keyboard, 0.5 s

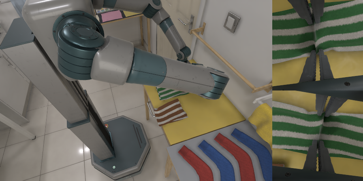R 264 864 688, -7 97 23, 96 0 29, 5. L 240 866 778, 0 100 0, -96 0 -29, 9. Base. Camera 1641, -7 77 63, 100 9 0

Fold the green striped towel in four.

R> z2 L> a1 r2 x5
